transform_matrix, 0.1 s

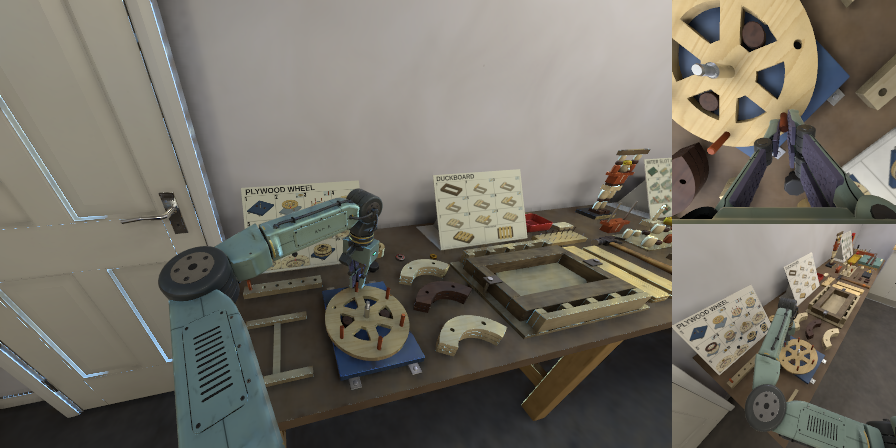R 712 -189 63, 0 0 -100, 76 65 0, 9. Base. Camera 244 -19 535, 85 -19 -49, -21 -98 0
matrix: -0.646 0.763 -0.002 0.712 0.763 0.646 0.002 -0.189 0.002 0.000 -1.000 0.063; gripper: 0.009
base: 0.000 0.000 0.000

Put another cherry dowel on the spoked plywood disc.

matrix: -0.647 0.763 -0.002 0.711 0.763 0.647 0.001 -0.189 0.002 -0.001 -1.000 0.061; gripper: 0.006
